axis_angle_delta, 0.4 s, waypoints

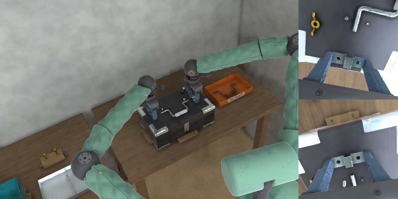R 738 -390 152, 0 0 -100, -97 23 0, 59. L 797 -141 175, 0 0 -100, -97 23 0, 59. Base. Camera -159 486 1413, 59 -39 -70, -64 -76 -12

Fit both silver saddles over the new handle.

right position: 0.3 1.4 2.0; rotation: -0.82 0.53 -0.21 0.1; gripper: 4.9
left position: -0.7 -3.1 -0.1; rotation: 0.69 -0.31 -0.66 0.1; gripper: 4.9
base: 0.0 0.0 0.0
